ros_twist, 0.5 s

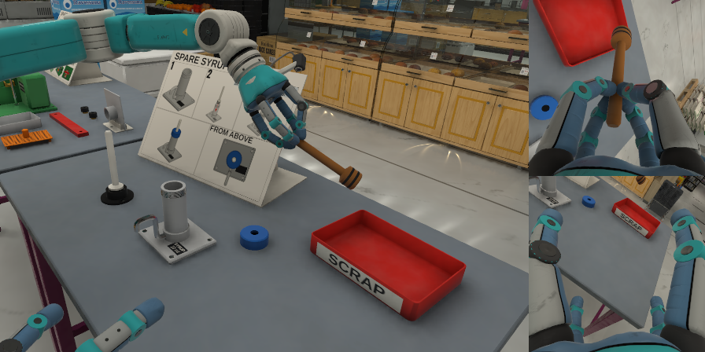R 390 -117 184, 53 79 -30, 72 -61 -34, 126, tips 0 -73 123, 72 0 123, 0 72 123, -72 0 123. L 592 280 221, 54 -49 -69, 68 -22 70, 7, tips 0 9 121, 10 0 121, 0 -12 123, -11 0 121. Base. Camera 472 -319 453, 11 89 -45, 99 -10 4

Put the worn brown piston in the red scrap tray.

right_twist: {linear: {x: 0.000, y: 0.000, z: 0.000}, angular: {x: 0.00, y: 0.00, z: 0.00}}
right_gripper: {position: 0.126}
right_thumb: {thumb_x: 0.000, thumb_y: 0.000, thumb_z: 0.000}
right_index: {index_x: 0.000, index_y: 0.000, index_z: 0.000}
right_middle: {middle_x: 0.000, middle_y: 0.000, middle_z: 0.000}
right_ring: {ring_x: 0.000, ring_y: 0.000, ring_z: 0.000}
left_twist: {linear: {x: 0.185, y: -0.038, z: -0.132}, angular: {x: 1.00, y: -0.96, z: -1.05}}
left_gripper: {position: 0.000}
left_thumb: {thumb_x: 0.000, thumb_y: 0.000, thumb_z: 0.000}
left_index: {index_x: 0.000, index_y: -0.002, index_z: 0.000}
left_middle: {middle_x: 0.000, middle_y: 0.000, middle_z: -0.002}
left_ring: {ring_x: 0.000, ring_y: -0.002, ring_z: 0.001}
cmd_vel: {linear: {x: 0.000, y: 0.000}, angular: {z: 0.000}}
